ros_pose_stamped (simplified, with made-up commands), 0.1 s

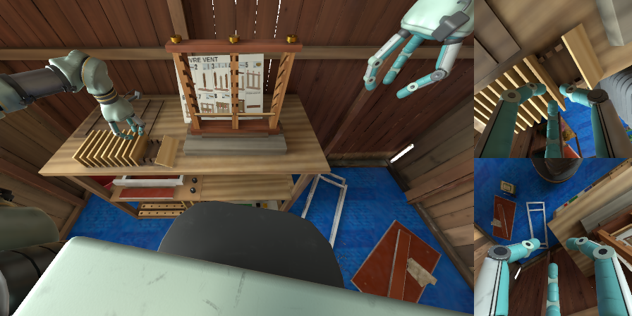R 486 -258 385, 0 -1 -100, 82 58 -1, 49, tips 0 -33 147, 28 16 147, -28 16 147. L 484 483 127, 4 0 -100, 13 -99 1, 26, tips 0 21 146, 18 -11 147, -18 -10 147. Base. Camera 99 13 561, 60 10 -80, 16 -99 0
right_pose: {position: {x: 0.4856, y: -0.2583, z: 0.3854}, orientation: {x: 0.459, y: 0.889, z: -0.004, w: 0.000}}
right_gripper: {position: 0.0487}
right_thumb: {thumb_x: 0.0000, thumb_y: -0.0325, thumb_z: 0.1466}
right_index: {index_x: 0.0283, index_y: 0.0161, index_z: 0.1466}
right_middle: {middle_x: -0.0278, middle_y: 0.0158, middle_z: 0.1465}
left_pose: {position: {x: 0.4837, y: 0.4835, z: 0.1273}, orientation: {x: 0.998, y: 0.067, z: 0.020, w: 0.002}}
left_gripper: {position: 0.0259}
left_thumb: {thumb_x: 0.0000, thumb_y: 0.0210, thumb_z: 0.1464}
left_index: {index_x: 0.0183, index_y: -0.0106, index_z: 0.1468}
left_middle: {middle_x: -0.0178, middle_y: -0.0104, middle_z: 0.1468}
base: {forward: 0.0000, left: 0.0000, turn_left: 0.000}

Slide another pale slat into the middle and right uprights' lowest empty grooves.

right_pose: {position: {x: 0.4856, y: -0.2579, z: 0.3856}, orientation: {x: 0.459, y: 0.889, z: -0.003, w: 0.000}}
right_gripper: {position: 0.0486}
right_thumb: {thumb_x: 0.0000, thumb_y: -0.0331, thumb_z: 0.1467}
right_index: {index_x: 0.0286, index_y: 0.0154, index_z: 0.1465}
right_middle: {middle_x: -0.0283, middle_y: 0.0153, middle_z: 0.1465}
left_pose: {position: {x: 0.4781, y: 0.5039, z: 0.1063}, orientation: {x: 0.995, y: 0.097, z: 0.002, w: -0.001}}
left_gripper: {position: 0.0261}
left_thumb: {thumb_x: 0.0000, thumb_y: 0.0211, thumb_z: 0.1464}
left_index: {index_x: 0.0183, index_y: -0.0103, index_z: 0.1471}
left_middle: {middle_x: -0.0179, middle_y: -0.0112, middle_z: 0.1471}
base: {forward: -0.0002, left: 0.0000, turn_left: 0.000}
